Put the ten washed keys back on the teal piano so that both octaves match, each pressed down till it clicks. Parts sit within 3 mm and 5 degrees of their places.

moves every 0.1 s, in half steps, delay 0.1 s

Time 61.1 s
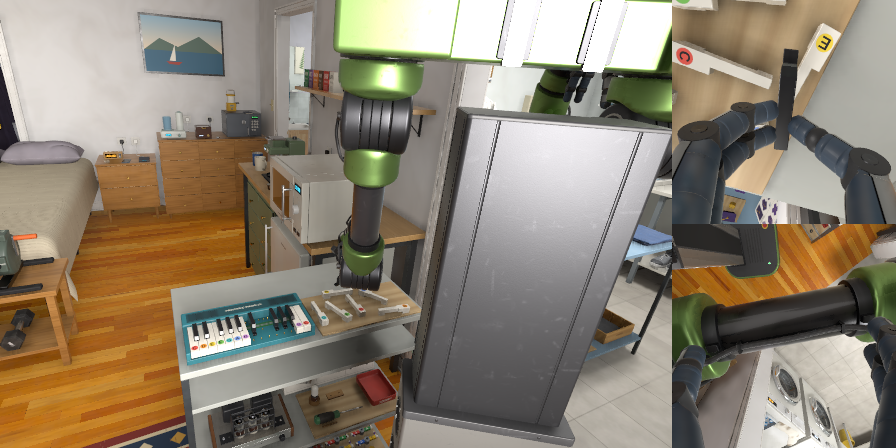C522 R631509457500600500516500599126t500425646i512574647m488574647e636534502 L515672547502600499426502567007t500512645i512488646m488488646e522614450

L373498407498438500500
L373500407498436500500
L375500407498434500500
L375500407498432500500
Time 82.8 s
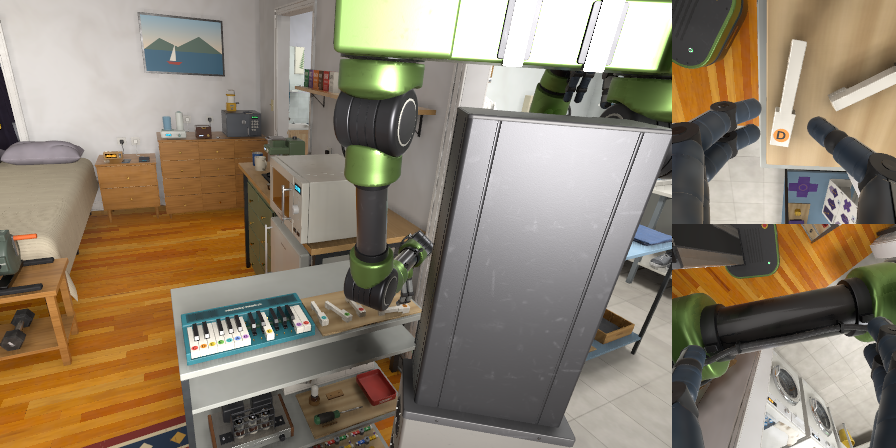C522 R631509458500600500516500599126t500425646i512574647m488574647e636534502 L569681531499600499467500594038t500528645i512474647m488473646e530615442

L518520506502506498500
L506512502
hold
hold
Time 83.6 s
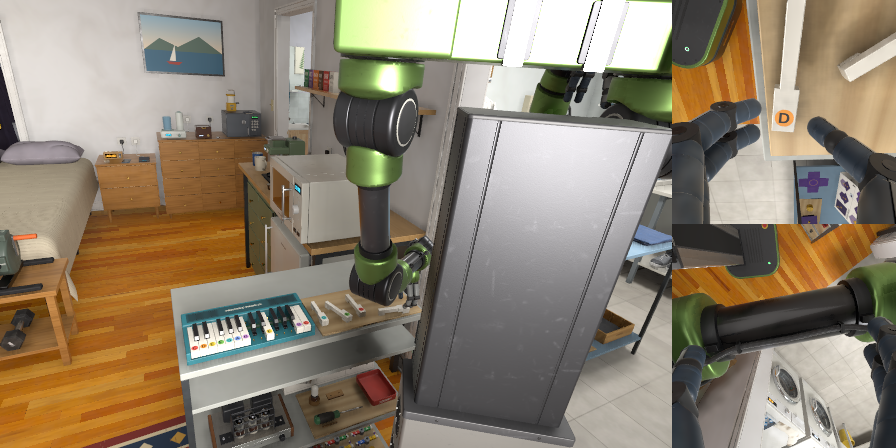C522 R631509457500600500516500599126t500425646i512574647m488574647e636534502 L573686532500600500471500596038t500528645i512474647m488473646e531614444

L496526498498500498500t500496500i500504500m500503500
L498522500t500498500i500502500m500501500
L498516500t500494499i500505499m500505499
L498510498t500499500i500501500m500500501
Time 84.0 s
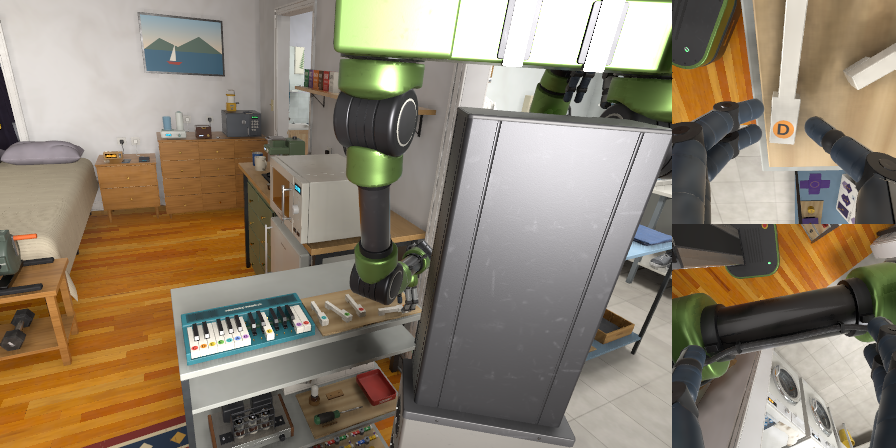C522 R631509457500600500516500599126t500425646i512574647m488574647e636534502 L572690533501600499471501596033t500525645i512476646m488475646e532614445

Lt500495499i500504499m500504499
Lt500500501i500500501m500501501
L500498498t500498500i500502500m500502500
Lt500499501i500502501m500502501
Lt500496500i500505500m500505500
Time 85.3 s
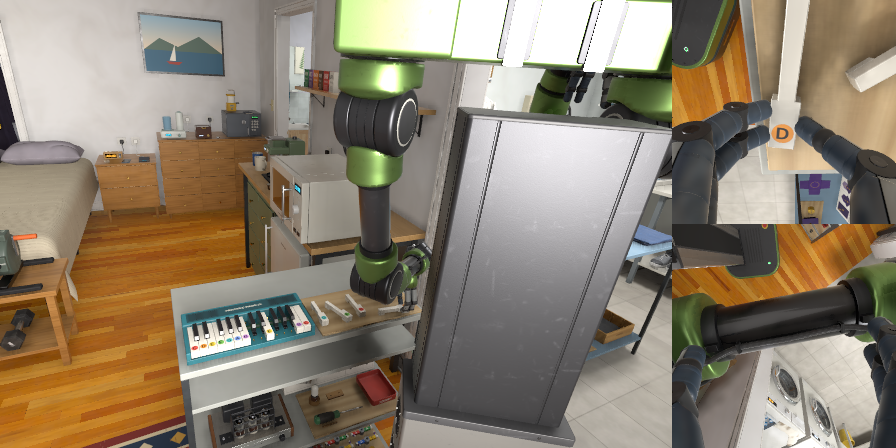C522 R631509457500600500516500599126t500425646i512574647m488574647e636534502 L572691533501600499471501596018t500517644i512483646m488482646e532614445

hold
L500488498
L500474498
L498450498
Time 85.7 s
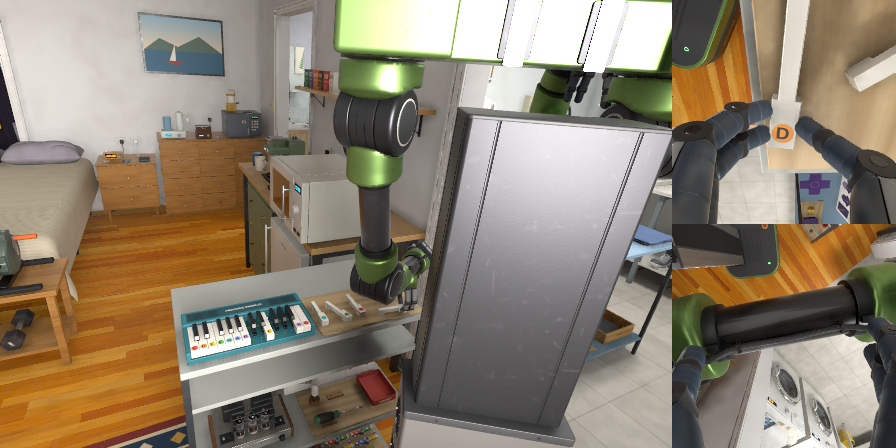C522 R631509457500600500516500599126t500425646i512574647m488574647e636534502 L572689533501600499471501596018t500517645i512483647m488483646e531614445

L498432498500498500500
L492428496500492500500
L484436492500482500500
L466456484500466502500
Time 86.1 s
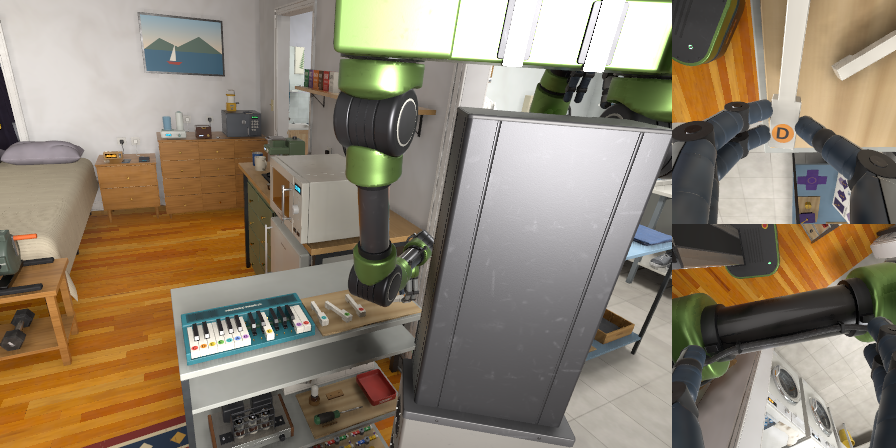C522 R631509457500600500516500599126t500425646i512574647m488574647e636534502 L571677532501600500465501594018t500517645i512483647m488483646e530615443

L450476478500448502500
L430490471500426500500
L418494465500410500500
L410494461500402500500
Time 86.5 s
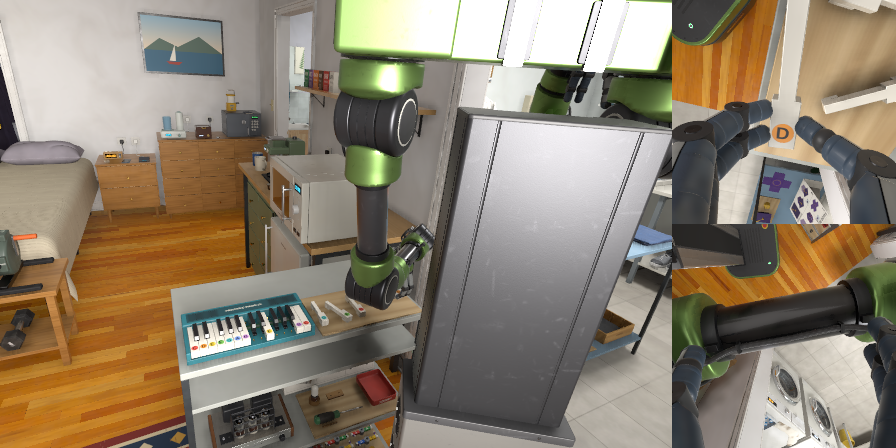C522 R631509457500600500516500599126t500425646i512574647m488574647e636534502 L561675528501600500433501575018t500517645i512483647m488483646e528615440

L408492459502398498500
L406490459506394496500
L406486459512392492500
L404486457518392490500
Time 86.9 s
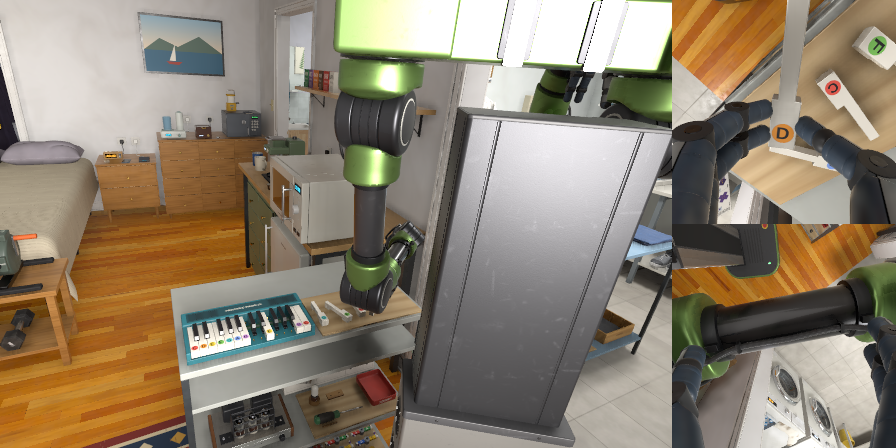C522 R631509458500600500516500599126t500425646i512574647m488574647e636534502 L543673521504600507401503514018t500517645i512483647m488483646e524616436

L404486457522392488500
L404486455526392484500
L406486455528390482500
L408488455530390478500
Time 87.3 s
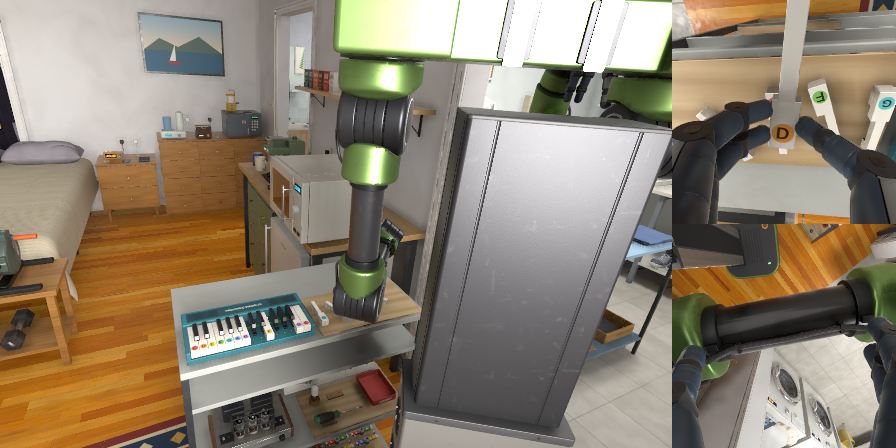C522 R631509457500600500516500599126t500425646i512574647m488574647e636534502 L528671515504597523410513459018t500517645i512483647m488483646e519617426

L408492455528388476500
L408500457526388474500
L408508457520388474500
L408512459516388472500
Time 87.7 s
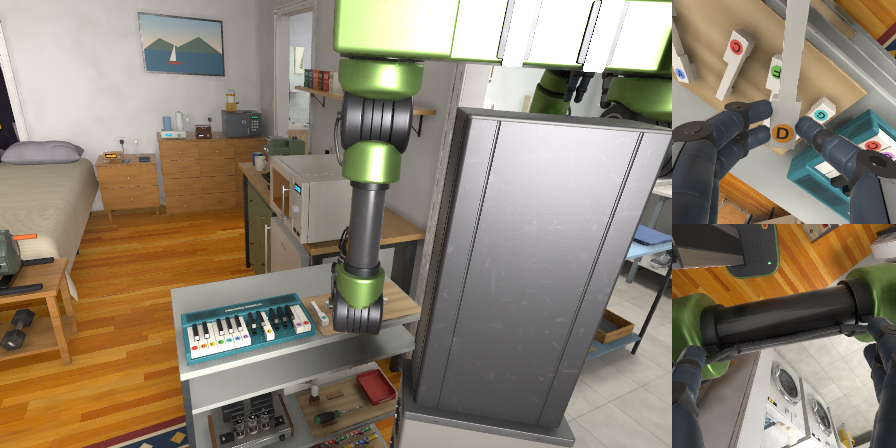C522 R631509457500600500516500599126t500425646i512574647m488574647e636534502 L512670508498592539457534416018t500517645i512483647m488483646e519616415

L408514459514388472500
L410512461512388470500i500511496
L410512459508388470500
L408508459506388468500
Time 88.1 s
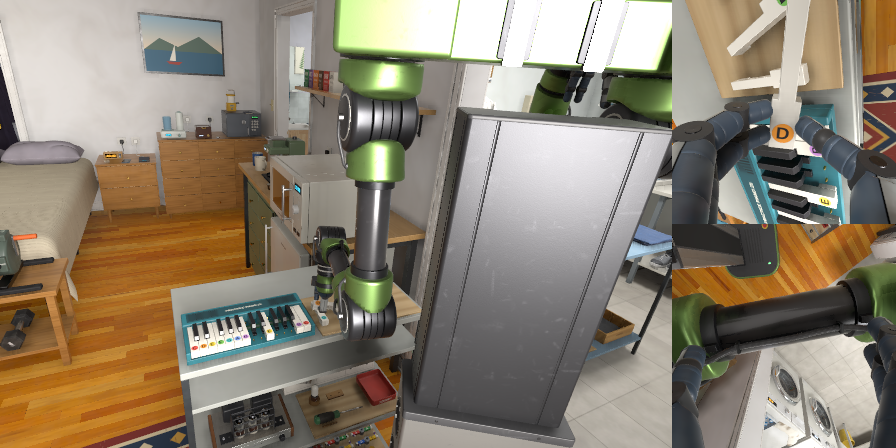C522 R631509457500600500516500599126t500425646i512574647m488574647e636534502 L496673502487591540525542413018t500517645i512483647m488483646e524615412

L408506461506388468500
L408502461504386468500
L408500461502386468500
L408498461498386468500
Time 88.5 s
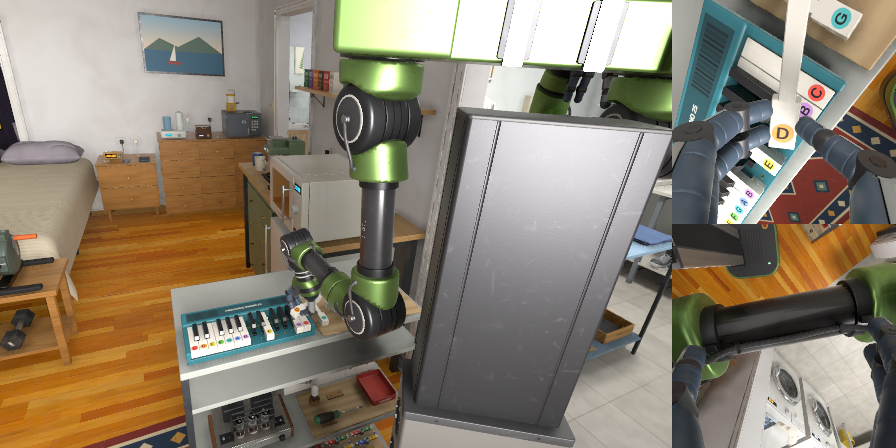C522 R631509457500600500516500599126t500425646i512574647m488574647e636534502 L480674496481593531581533451018t500517645i512483647m488483646e527616416

L408500463492386468500
L410502465484390466500
L414504467478398464500
L428506471476414466500
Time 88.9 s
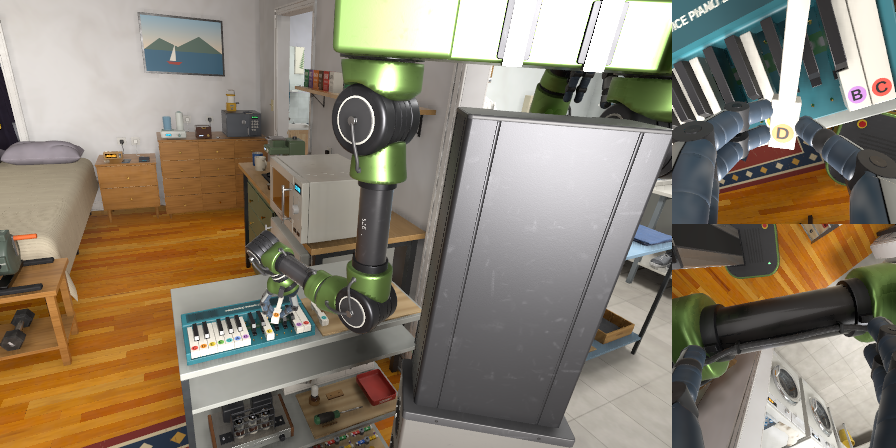C522 R631509457500600500516500599126t500425646i512574647m488574647e636534502 L464674490486598512598513512018t500517645i512483647m488483646e521617425

L444510477478434472500
L466514486484458484500
L484516492492478492500
L496514494
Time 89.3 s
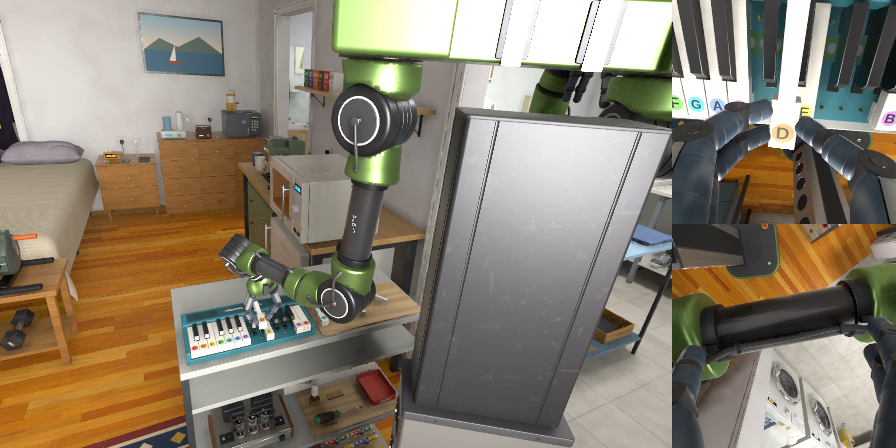C522 R631509458500600500516500599126t500425646i512574647m488574647e636534502 L457677487497600499591503541018t500517645i512483647m488483646e513616431

L500510496
hold
hold
hold
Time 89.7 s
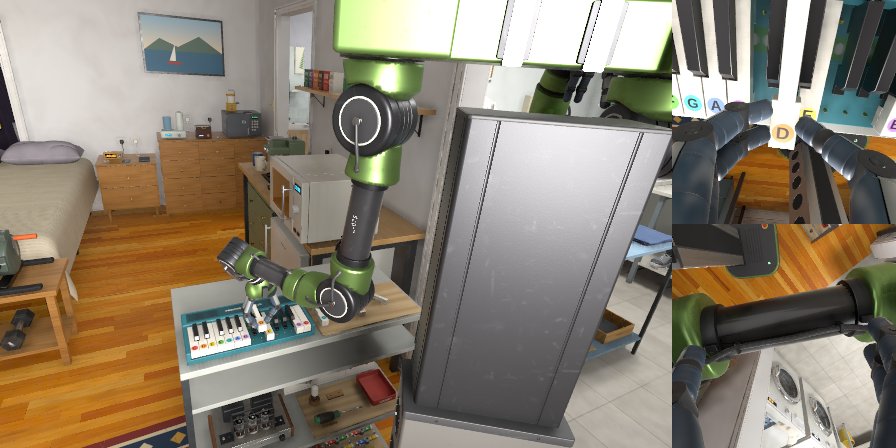C522 R631509457500600500516500599126t500425646i512574647m488574647e636534502 L457678486497600499591503542018t500517645i512483647m488483646e513616431

L502500498500500502500
L502502500502500504500
L502508498
L502512498
L502514498
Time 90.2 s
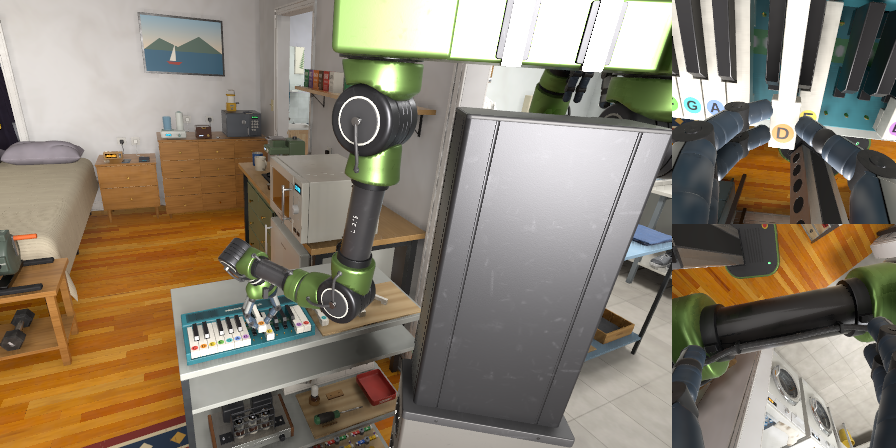C522 R631509457500600500516500599126t500425646i512574647m488574647e636534502 L457680487496600499591504542018t500517645i512483647m488483646e514616430

L500516498
L500514498
L500512498
Lt500490497i500512495
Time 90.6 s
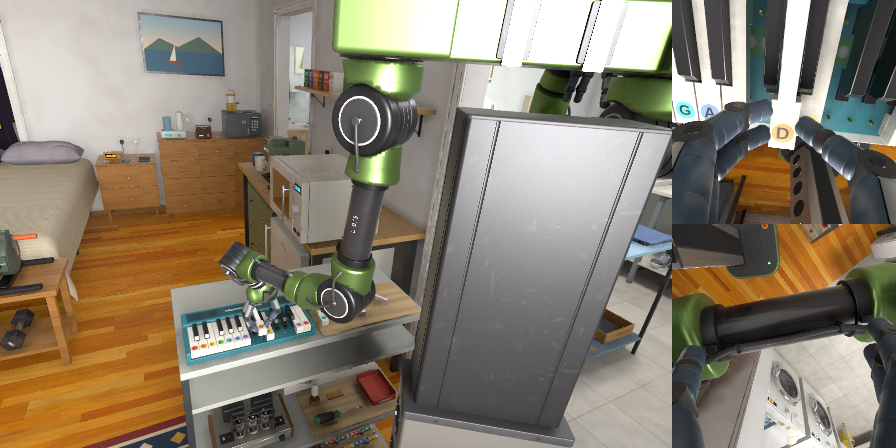C522 R631509458500600500516500599126t500425646i512574647m488574647e636534502 L457683487496600499591504542018t500517645i512483647m488483646e514616431

hold
hold
hold
L500504496500498498500
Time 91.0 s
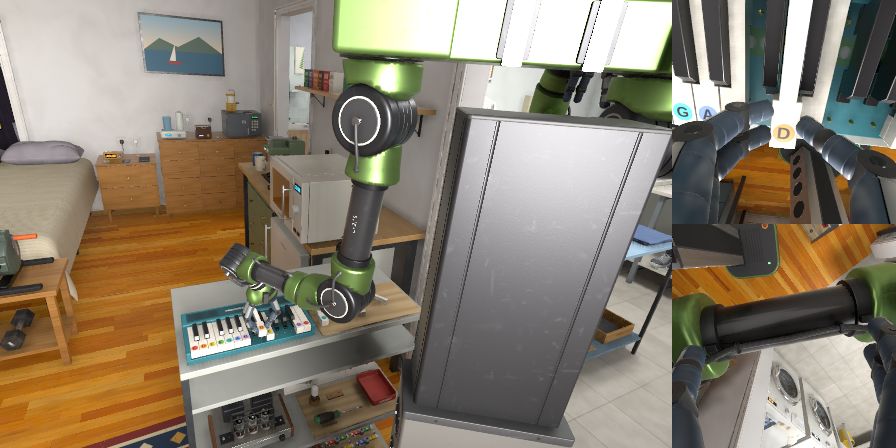C522 R631509457500600500516500599126t500425646i512574647m488574647e636534502 L457683487496600499591504542018t500518645i512484646m488483646e514616431

L500508496
L500508496500498498500
Lt500491497i500508497m500506498
L502502498t500497499i500503499m500502499
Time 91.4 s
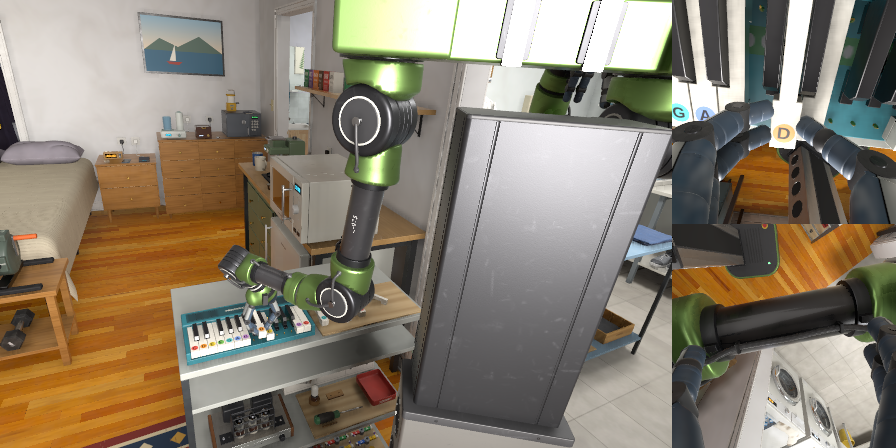C522 R631509458500600500516500599126t500425646i512574647m488574647e636534502 L457684486497600499590503543018t500518645i512484646m488483646e513616431

Lt500501500i500499500m500499500
Lt500502500i500498500m500498500
Lt500503500i500497500m500497500
Lt500503500i500497500m500497500
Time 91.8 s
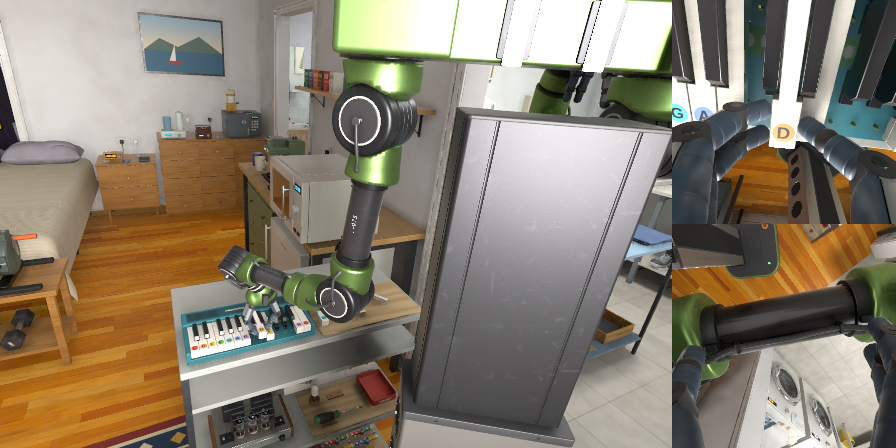C522 R631509457500600500516500599126t500425646i512574647m488574647e636534502 L457685486497600499590503543022t500520645i512481646m488481646e513616431

Lt500503500
Lt500503500
L500498498500500498500
L500494500496500496500t500502500
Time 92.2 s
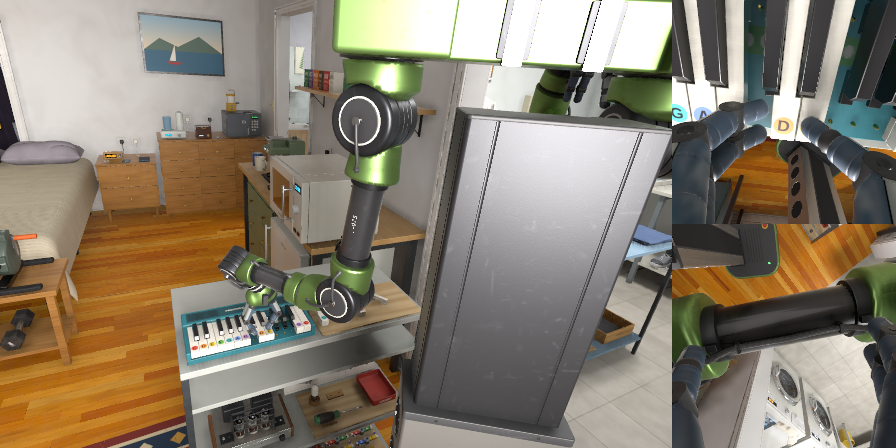C522 R631509458500600500516500599126t500425646i512574647m488574647e636534502 L457685486497600499590503543027t500523645i512479647m488479646e513616431

L498492502492502492500t500497500i500504500m500504500
L498488504490502490500i500505500m500505500
L498490504490502490500i500505500
Lt500496500i500505500m500505500
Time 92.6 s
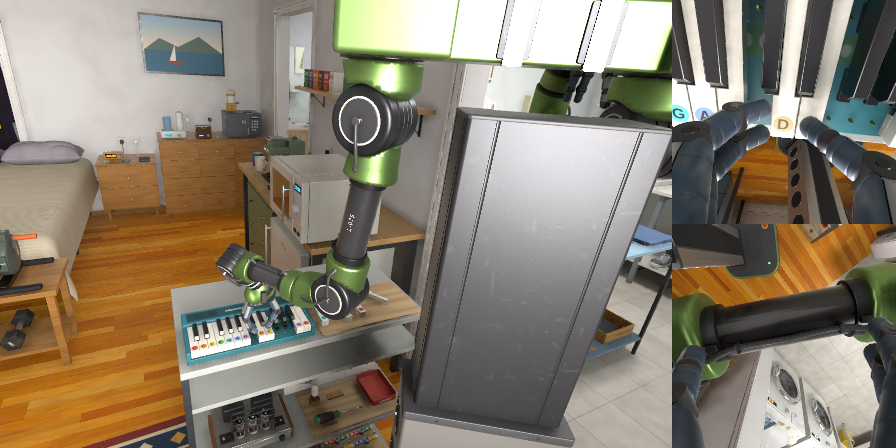C522 R631509458500600500516500599126t500425646i512574647m488574647e636534502 L456683487503600493591500542020t500520645i512484647m488483646e509616434

L500500500t500496500i500505500m500505500
Li500505500m500505500
Lt500496500i500504500m500505500
Lt500496501
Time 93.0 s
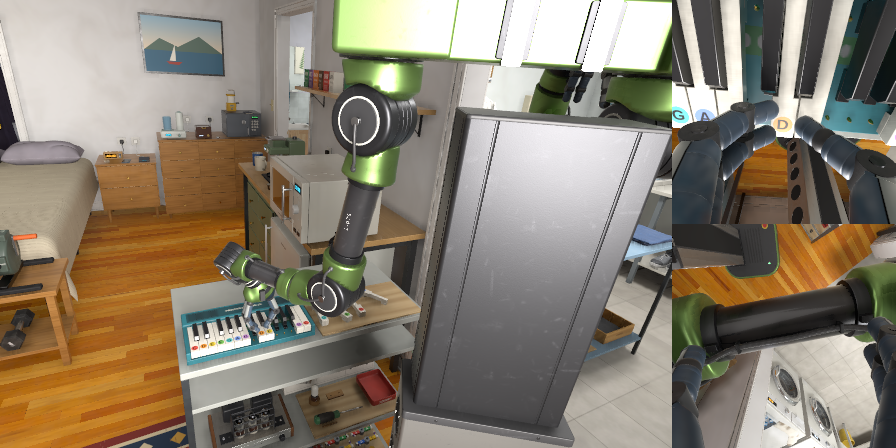C522 R631509457500600500516500599126t500425646i512574647m488574647e636534502 L456683487504600492591500542012t500517645i512488647m488488647e508616435

L500500498
Lt500496500
Lt500497498i500503499m500503499
L502500498t500498499i500502499m500501499
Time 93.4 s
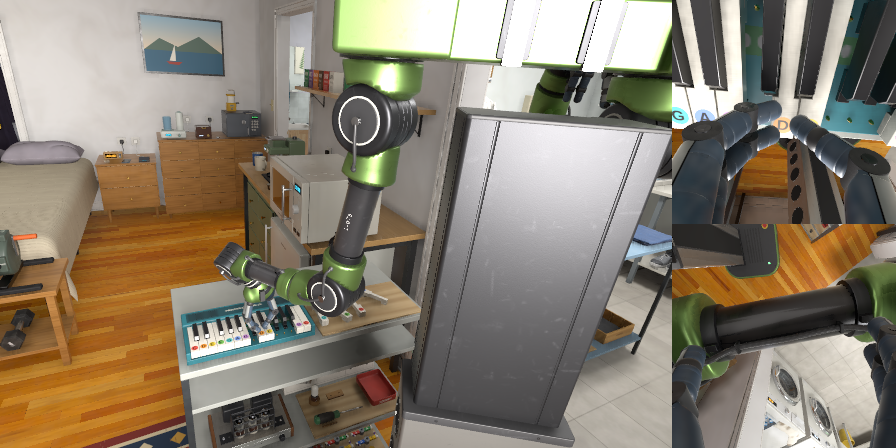C522 R631509458500600500516500599126t500425646i512574647m488574647e636534502 L456684487503600493591500542005t500512645i512490647m488490646e508616435

L502504498500502500500t500499500i500500501m500499500
L502510498i500499501m500499501
L500516498m500499501
L502520498i500499500
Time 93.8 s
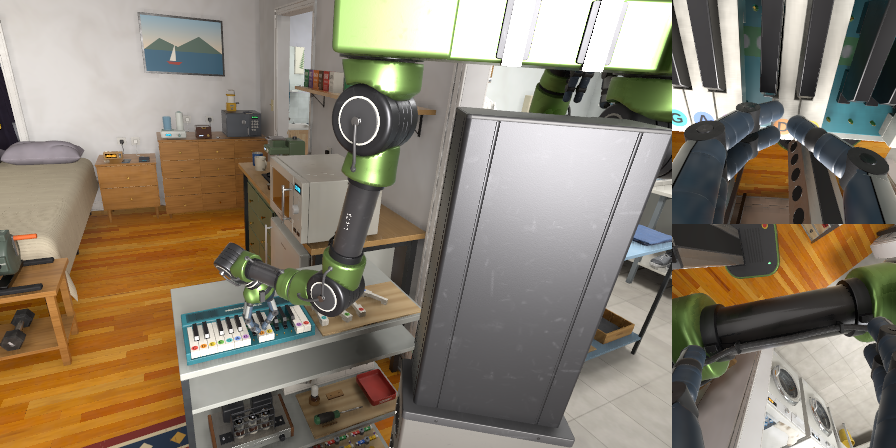C522 R631509457500600500516500599126t500425646i512574647m488574647e636534502 L456685487503600493591500541004t500511645i512492646m488490647e508616435

L502526498i500498501
L502528498i500497502
hold
Li500499501m500502499
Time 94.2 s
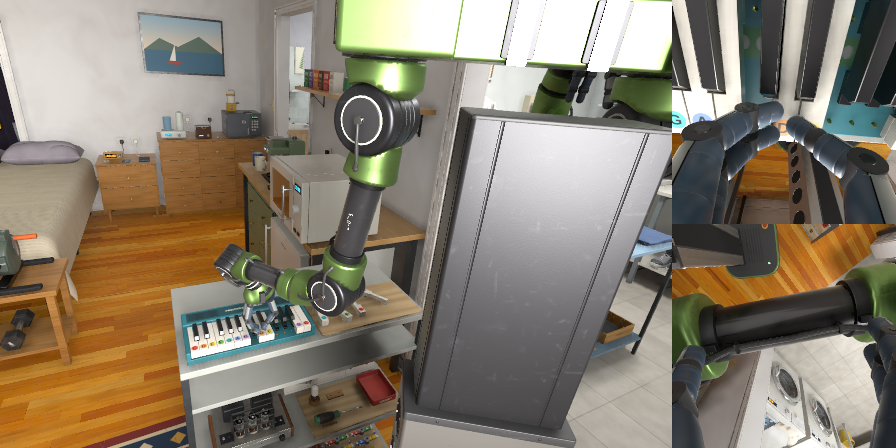C522 R632509457500600500516500599126t500425646i512574647m488574647e636535502 L456685487503600493591500541003t500511644i512491645m488490647e507615435

Lt500497499i500501500m500505498
Lt500493497i500504499m500507497
Lt500492497i500506499m500507497
L500522498t500491496i500508498m500506497
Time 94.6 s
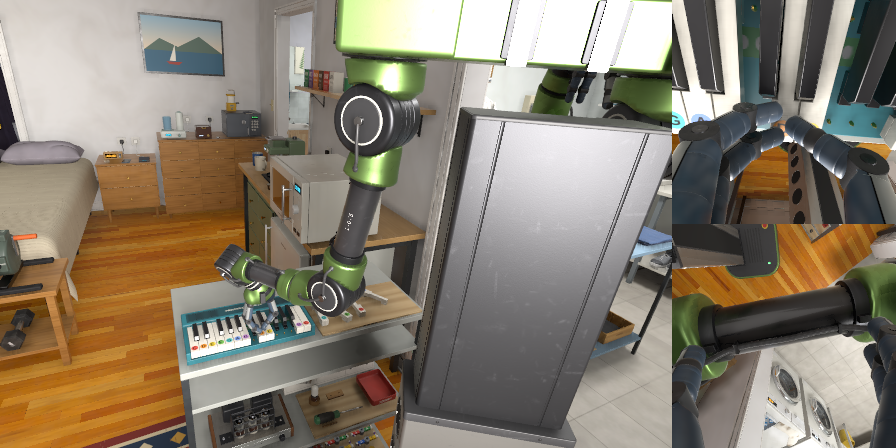C522 R632509457500600500516500599126t500425646i512574647m488574647e636535502 L456685487503600493591500541000t500506642i512492643m488496644e508616435

L502508498t500494498
L504492498i500505500
L506484498m500504499
L506480500t500497499i500504500m500503499
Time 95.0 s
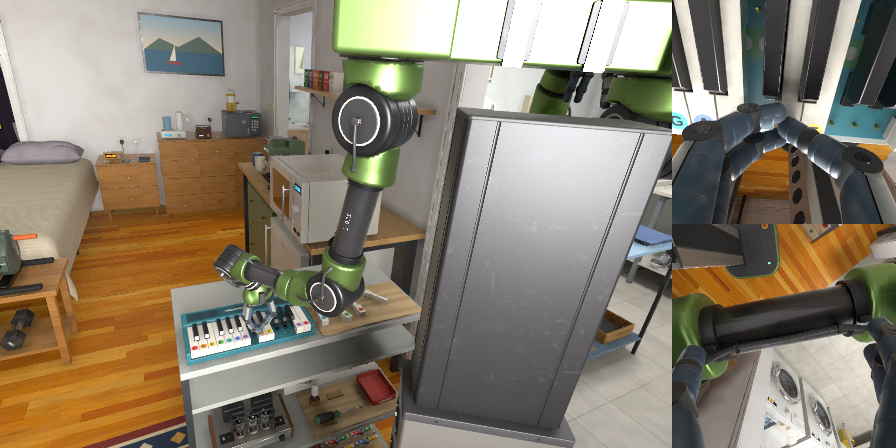C522 R631509458500600500516500599126t500425646i512574647m488574647e636535502 L456685487503600493591500541000t500504642i512495644m488496644e508616435

L514472502t500502500i500498500m500498500
L526470508t500512503i500488502m500488502
L552476522502498500500t500519503i500483502m500482502
L576486539504498502500t500518503i500484502m500483502
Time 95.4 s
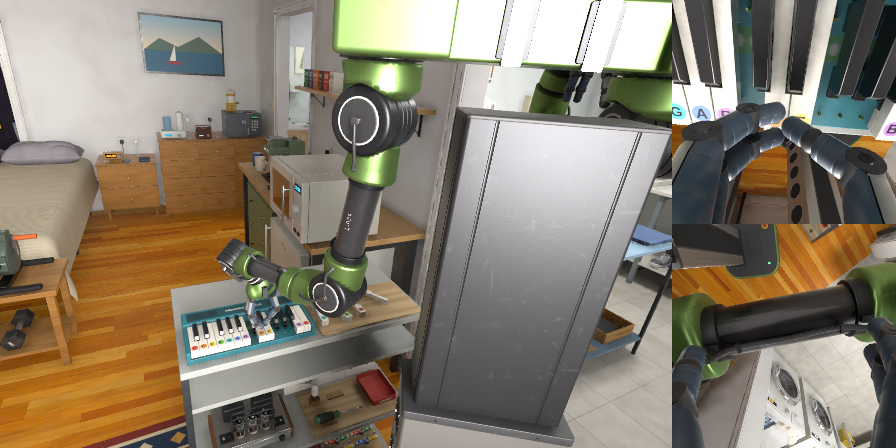C522 R631509457500600500516500599126t500425646i512574647m488574647e636534502 L460680489503600493591500541010t500514644i512486645m488487646e510616434

L606494555506500502500
L625498565506500502500
L637498571508500502500
L639500571508500502500
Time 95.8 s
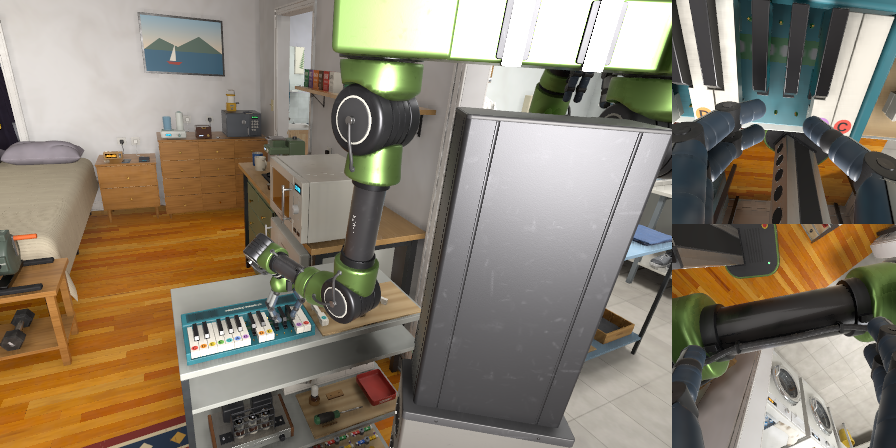C522 R631509458500600500516500599126t500425646i512574647m488574647e636534502 L480680500501600495591501541031t500524645i512477646m488477646e518617429

L627502563508500502500
L610508553508500502500
L580516539
L554524526
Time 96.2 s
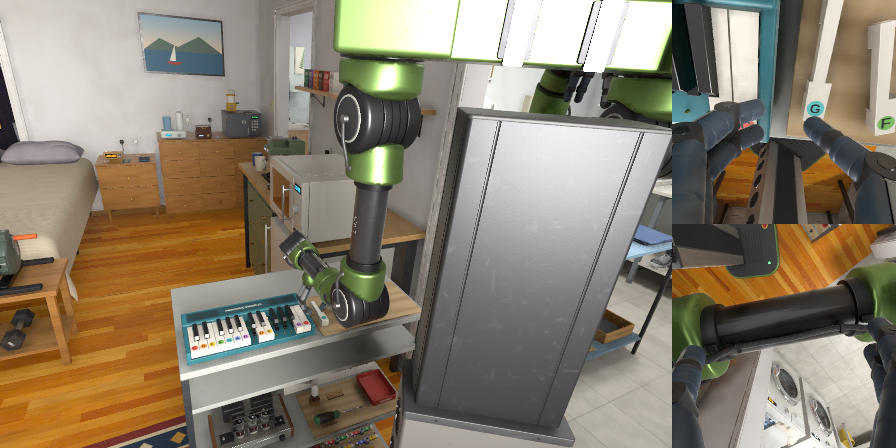C522 R631509457500600500516500599126t500425646i512574647m488574647e636534502 L499681510499600499591501541031t500525645i512477646m488477646e520617425

L528524514
L512518506
hold
hold
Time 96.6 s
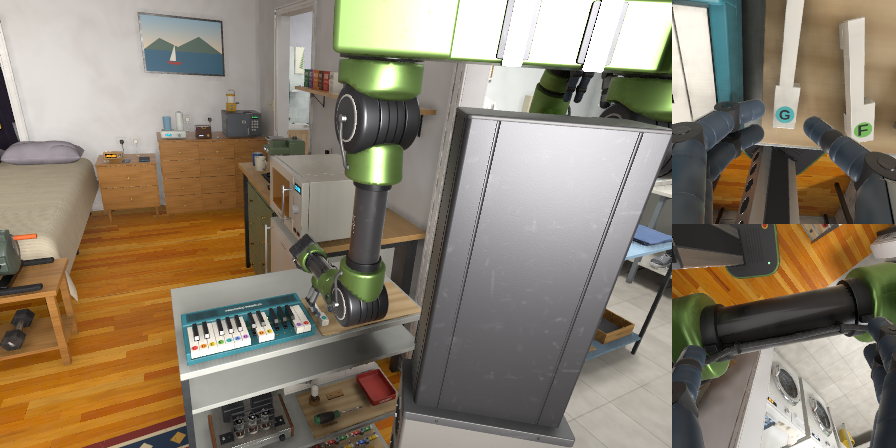C522 R631509458500600500516500599126t500425646i512574647m488574647e636534502 L503685512500600499591500541031t500525645i512477646m488477646e520617426

L500500498
hold
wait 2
L500508500
L500516502502500500500
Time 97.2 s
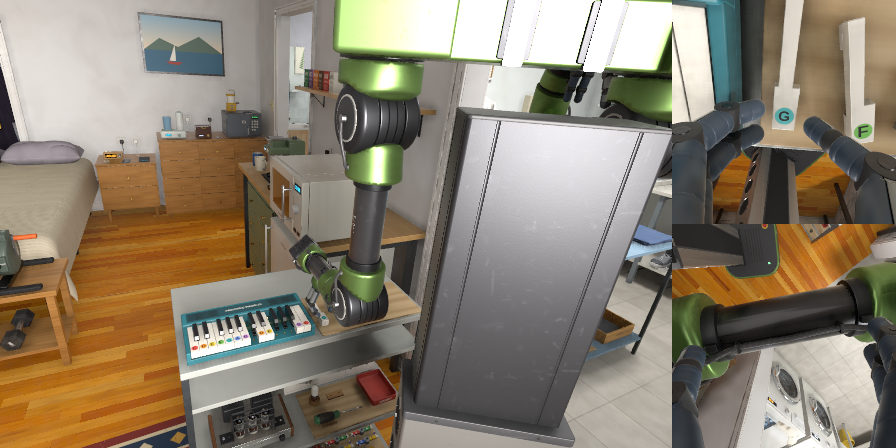C522 R631509457500600500516500599126t500425646i512574647m488574647e636534502 L503686512500600500591500541031t500525645i512477646m488477646e520617426

L500524502
L500526502i500499500
L500522500t500496499i500502500m500502500
L500516498t500499500i500501500m500501500
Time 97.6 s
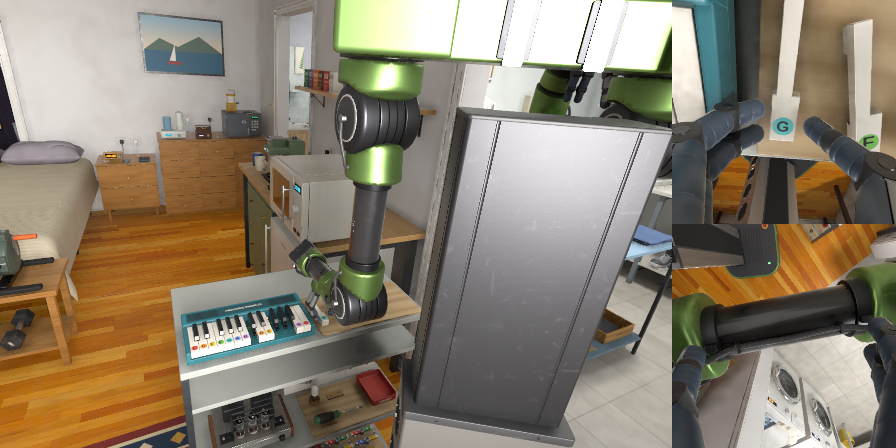C522 R631509457500600500516500599126t500425646i512574647m488574647e636534502 L503689513500600500591500541031t500524645i512477646m488477646e520617427

L500510498t500496499i500502500m500503499
Lt500501500i500500501m500499500
Li500499501
Lt500497501i500503501m500502501
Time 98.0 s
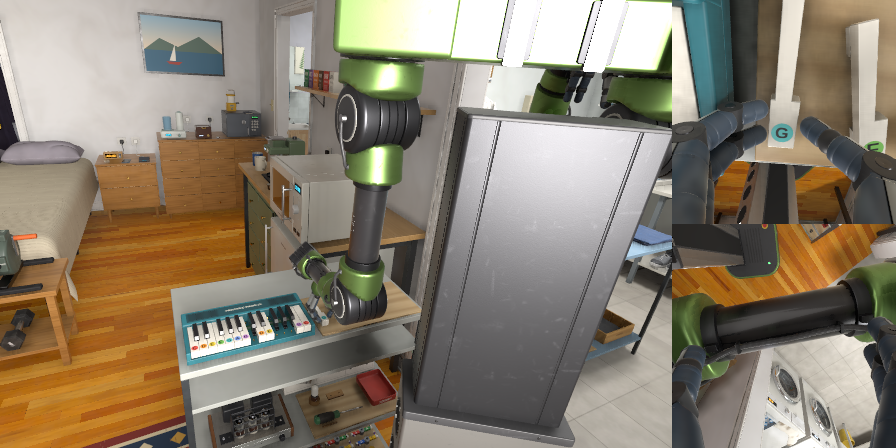C522 R631509457500600500516500599126t500425646i512574647m488574647e636534502 L503691513500600500591500541027t500523645i512479647m488479646e519617427

Li500505500m500503501
Li500505500m500504501
Lt500499500i500502500m500501500
Lt500494498i500505499m500504499
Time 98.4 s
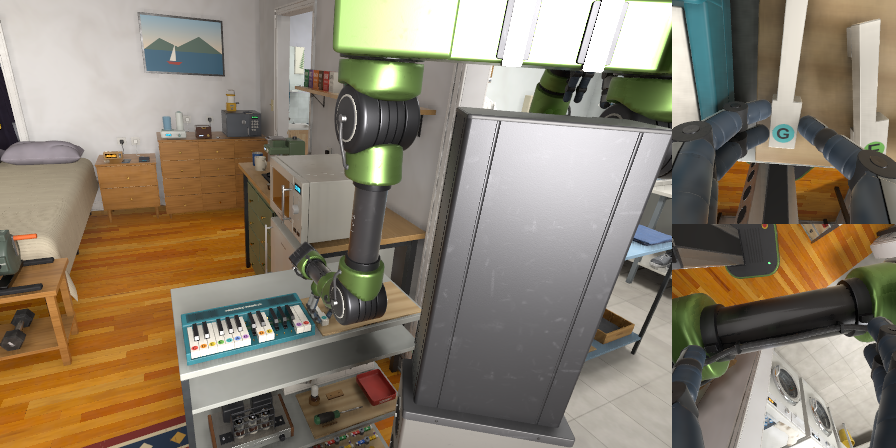C522 R631509457500600500516500599126t500425646i512574647m488574647e636534502 L503691513500600500591500541021t500520646i512482647m488481647e519617427

Lt500489496i500508497m500507497
Lt500488495i500510496m500509496
hold
Lt500489496i500511496m500510497
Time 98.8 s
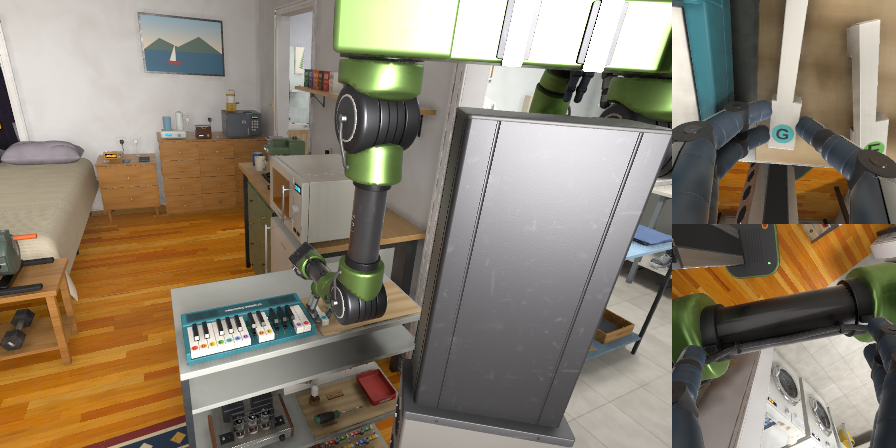C522 R631509457500600500516500599126t500425646i512574647m488574647e636534502 L503691513500600500591500541018t500517645i512483646m488483646e519617427

hold
Lt500488496
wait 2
L500486498
L500472498
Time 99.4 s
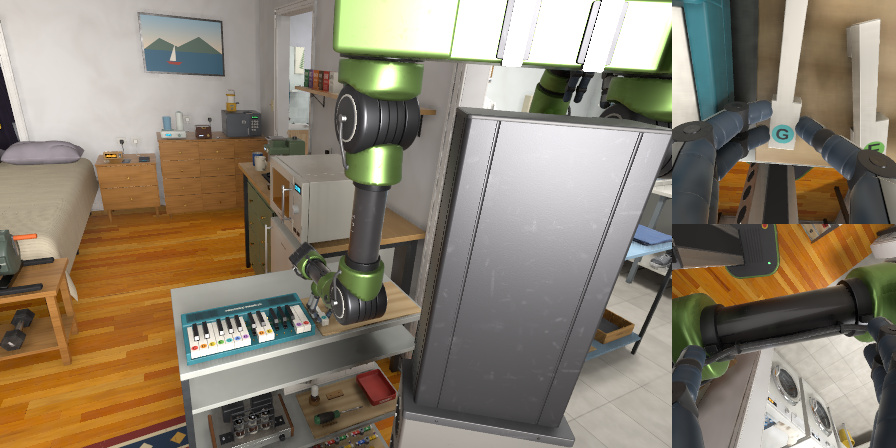C522 R631509457500600500516500599126t500425646i512574647m488574647e636534502 L503691513500600500591500541018t500517645i512483646m488483646e519617427

L500450498
L498434496
L492428492
L482436486
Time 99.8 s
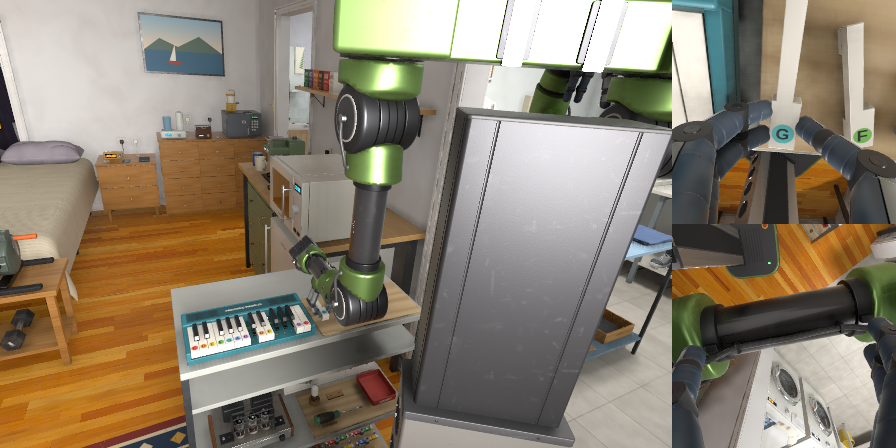C522 R631509458500600500516500599126t500425646i512574647m488574647e636534502 L503682513500600501591500541018t500517645i512483646m488483646e520617425

L464458474
L446478462
L424492447498500502500
L411498439498500504500
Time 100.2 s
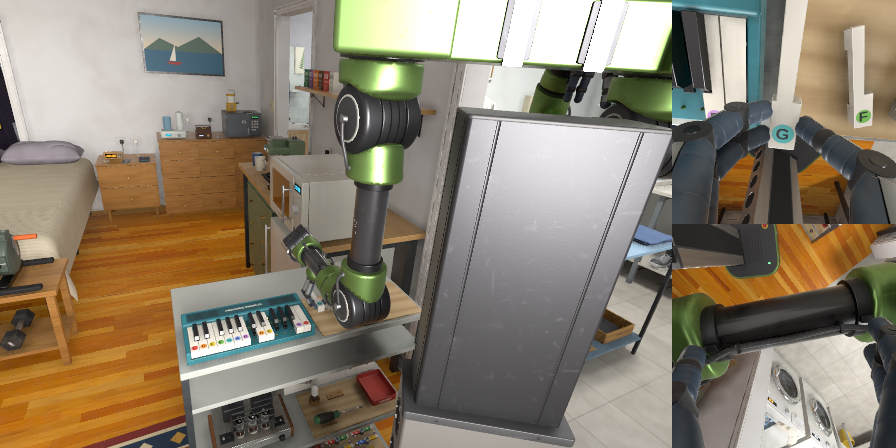C522 R631509457500600500516500599126t500425646i512574647m488574647e636534502 L496675508500600501591500541018t500517645i512483646m488483646e521617424

L405500435
L409500437498498504500
L422502447
L440506459498498504500
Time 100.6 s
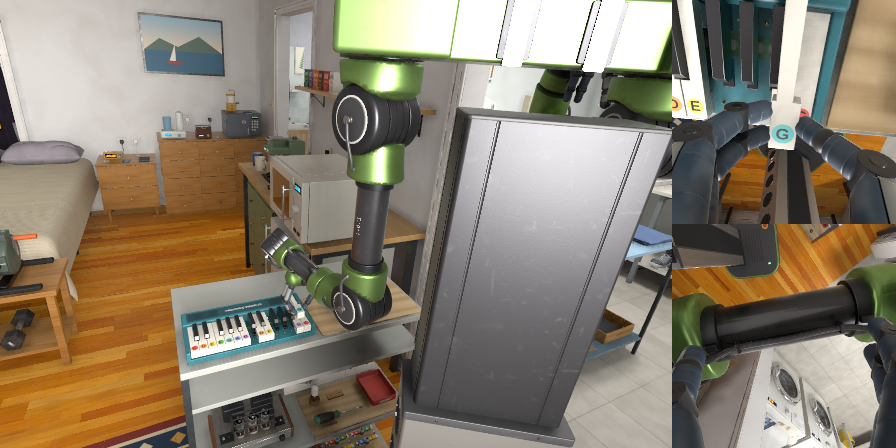C522 R631509457500600500516500599126t500425646i512574647m488574647e636534502 L478675497498600500591501542018t500517645i512483646m488483646e521617425

L462510474
L480514484
L492514492
L498510496
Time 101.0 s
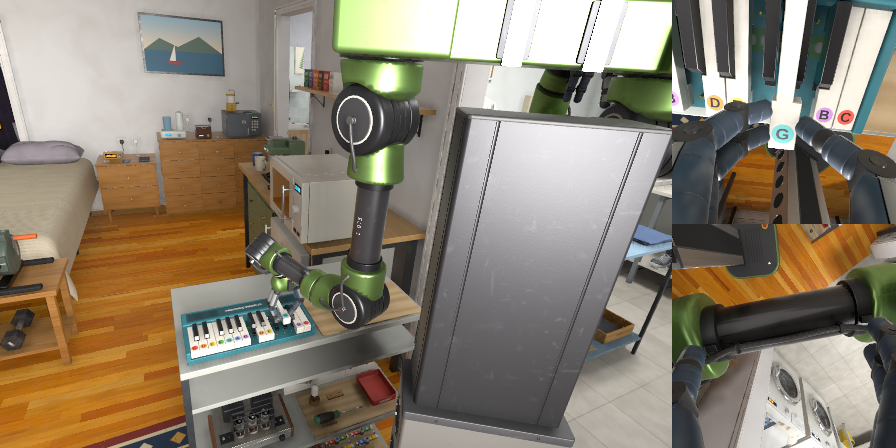C522 R631509458500600500516500599126t500425646i512574647m488574647e636534502 L473677494497600500591502542018t500517645i512483646m488483646e520617426

hold
hold
L500500498
hold
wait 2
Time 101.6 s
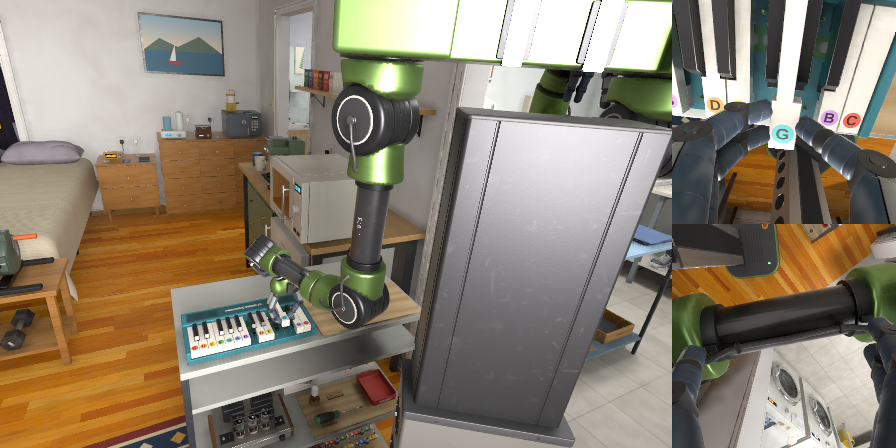C522 R631509457500600500516500599126t500425646i512574647m488574647e636534502 L473679494497600499591503542018t500517645i512483646m488483646e520617426

L500500500
L500502500
L500506500
L500514500
L502524498
L502532498
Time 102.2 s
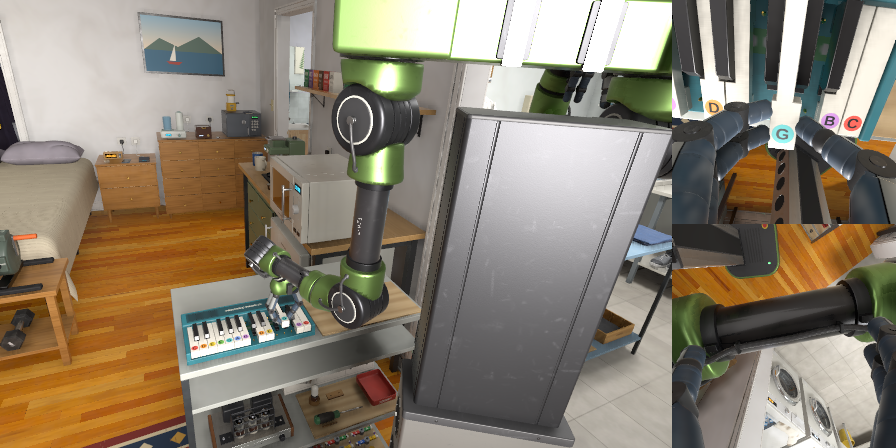C522 R631509457500600500516500599126t500425646i512574647m488574647e636534502 L473680494497600499590503543018t500517645i512483646m488483646e520617426

L502534498
L500530498
L500520498
L500510498
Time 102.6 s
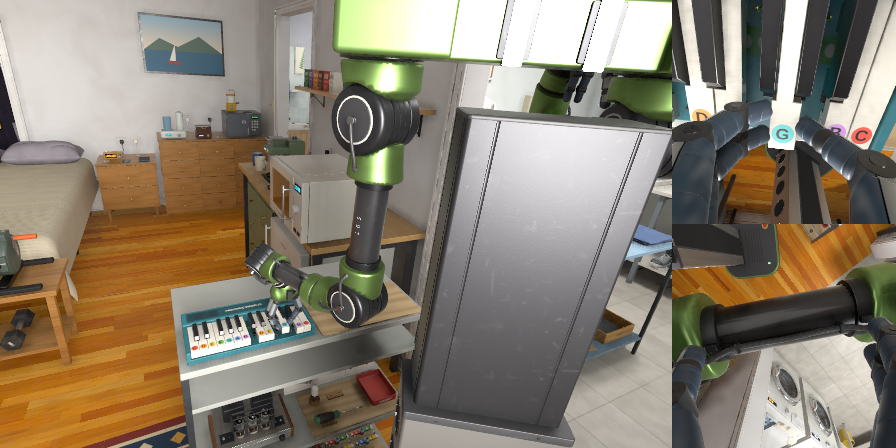C522 R631509458500600500516500599126t500425646i512574647m488574647e636534502 L473686494497600499591503542018t500517645i512483646m488483646e519617427

hold
hold
Lt500492497i500509497m500507497
Lt500497499i500503499m500503499
Lt500501500i500499500m500499500
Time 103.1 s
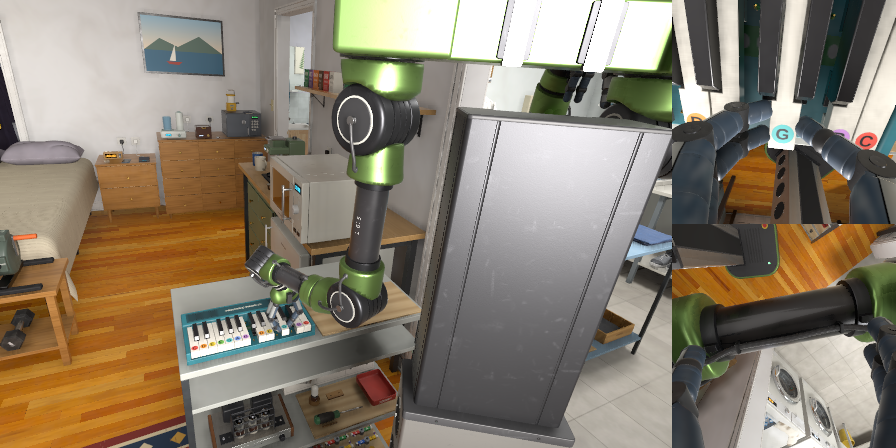C522 R631509457500600500516500599126t500425646i512574647m488574647e636534502 L473687494497600499590503542018t500518645i512483646m488482646e519617427

Lt500502500i500498500m500498500
Lt500503500i500497500m500497500
Li500497500m500497500
Lt500502500
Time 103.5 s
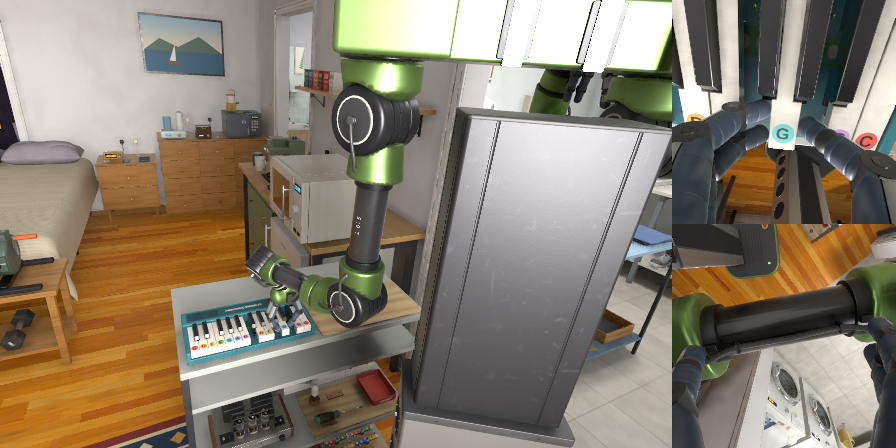C522 R631509458500600500516500599126t500425646i512574647m488574647e636534502 L473687494497600499591503542023t500521645i512481647m488480646e519617427

Li500498500m500498500
L500496498t500502500i500498500
L500488500496500496500
L500478500492500494500t500497501i500505500m500504500
